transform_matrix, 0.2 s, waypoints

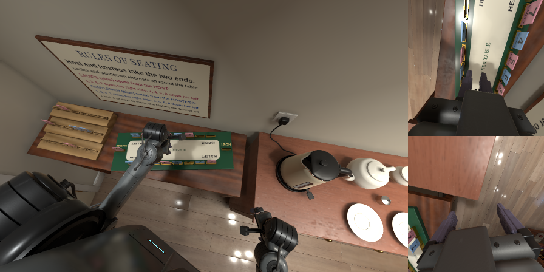R 252 -204 936, 0 0 -100, -69 -73 0, 94. L 301 301 937, 0 0 -100, 86 52 0, 20. Base. Camera 207 31 1674, 31 20 -93, 55 -84 0
right matrix: 0.728 -0.686 -0.001 0.252 -0.686 -0.728 -0.002 -0.204 0.001 0.002 -1.000 0.936; gripper: 0.094
left matrix: -0.516 0.857 0.004 0.301 0.857 0.516 -0.004 0.301 -0.005 0.001 -1.000 0.937; gripper: 0.020
base: 0.000 0.000 0.000

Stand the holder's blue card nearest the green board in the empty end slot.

right matrix: 0.728 -0.686 -0.001 0.252 -0.686 -0.728 -0.003 -0.204 0.002 0.003 -1.000 0.936
left matrix: -0.499 0.866 0.002 0.284 0.866 0.499 -0.001 0.354 -0.002 0.001 -1.000 0.936
